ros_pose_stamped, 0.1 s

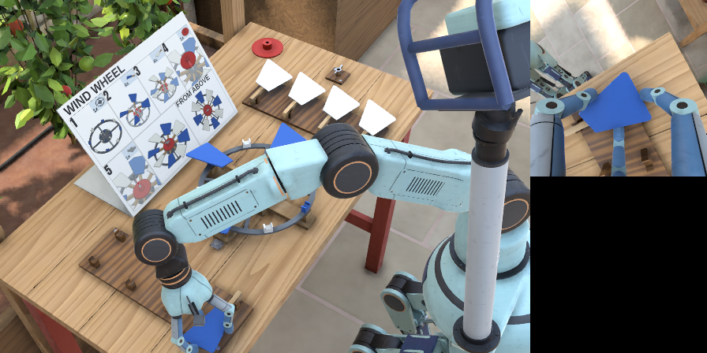R 319 503 46, -35 2 -94, 82 49 -30, 70, tips 0 -43 147, 37 21 147, -37 22 147. Base. Camera -113 916 1157, 37 -54 -75, -84 -55 -2
pose: {position: {x: 0.3193, y: 0.5032, z: 0.0459}, orientation: {x: -0.498, y: -0.849, z: 0.082, w: 0.158}}
gripper: {position: 0.0695}
thumb: {thumb_x: 0.0000, thumb_y: -0.0428, thumb_z: 0.1467}
index: {index_x: 0.0368, index_y: 0.0209, index_z: 0.1468}
middle: {middle_x: -0.0372, middle_y: 0.0220, middle_z: 0.1468}
base: {forward: 0.0000, left: 0.0000, turn_left: 0.000}

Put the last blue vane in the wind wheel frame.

pose: {position: {x: 0.3193, y: 0.5032, z: 0.0478}, orientation: {x: -0.498, y: -0.849, z: 0.082, w: 0.158}}
gripper: {position: 0.0539}
thumb: {thumb_x: 0.0000, thumb_y: -0.0369, thumb_z: 0.1457}
index: {index_x: 0.0312, index_y: 0.0184, index_z: 0.1451}
middle: {middle_x: -0.0306, middle_y: 0.0173, middle_z: 0.1449}
